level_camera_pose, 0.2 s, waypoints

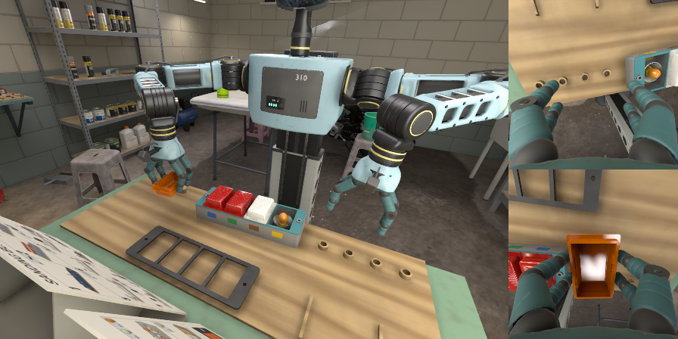R -216 351 571, 3 100 -2, -95 3 30, 55, tips 19 -35 131, 19 36 131, -19 36 131, -19 -35 131. L 241 321 422, -12 99 4, -82 -12 56, 95, tips 19 56 132, 19 -55 131, -19 -55 131, -19 55 131. Base. Camera 464, 2 47 89, 100 -4 0
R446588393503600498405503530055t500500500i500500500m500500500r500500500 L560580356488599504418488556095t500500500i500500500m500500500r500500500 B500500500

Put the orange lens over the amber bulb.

R449581391518598494407519531041t500507499i500488498m500489498r500511498 L555576356476597501427482566096i500499500m500499500r500501500
